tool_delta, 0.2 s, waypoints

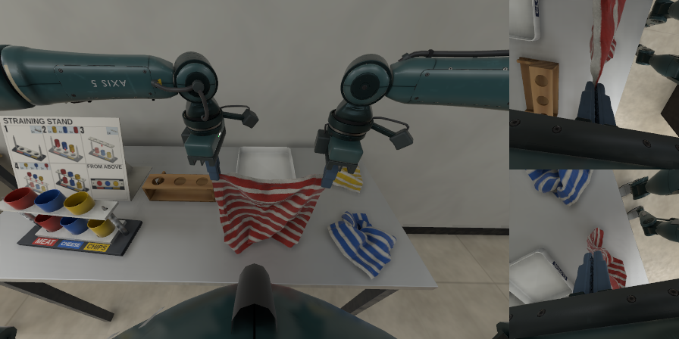R 159 305 291, -2 100 -4, -24 -4 -97, 2. L -91 306 315, 0 100 0, -9 0 -100, 2. Base. Head 0 43. Camera 578, 0 68 73, 100 0 0

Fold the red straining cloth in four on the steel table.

R493498478503502480502 L487513474500500492502 B500500500 E501500
